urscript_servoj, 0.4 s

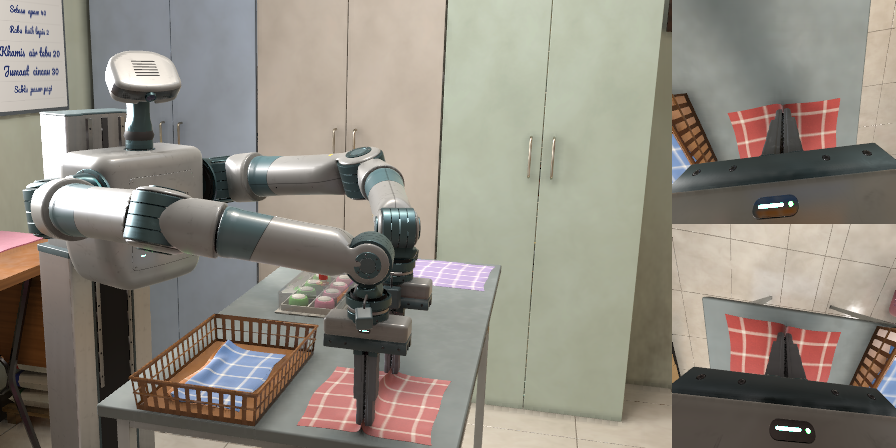R joints 98 17 -111 48 -71 82 -82, 799 -204 21, -1 2 -100, -94 -33 1, 2. L joints 99 4 -108 59 -73 79 -18, 732 -9 23, 0 -1 -100, 94 34 0, 2. Torso joints 557. Base. Camera 1389 -1148 569, -56 80 -21, 82 57 2
servoj([1.7134, 0.3014, -1.9308, 0.8322, -1.2320, 1.4310, -1.4312]) # right
rq_move(251) # right
servoj([1.7335, 0.0743, -1.8787, 1.0374, -1.2767, 1.3870, -0.3156]) # left
rq_move(251) # left
set_torso([0.557])
set_base([0.000, 0.000, 0.0000])

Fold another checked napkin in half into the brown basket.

servoj([1.7598, 0.2965, -1.9155, 0.8142, -1.2186, 1.4888, -1.4411]) # right
rq_move(248) # right
servoj([1.7799, 0.0743, -1.8538, 1.0279, -1.2515, 1.4389, -0.3236]) # left
rq_move(249) # left
set_base([0.000, 0.000, -0.0006])
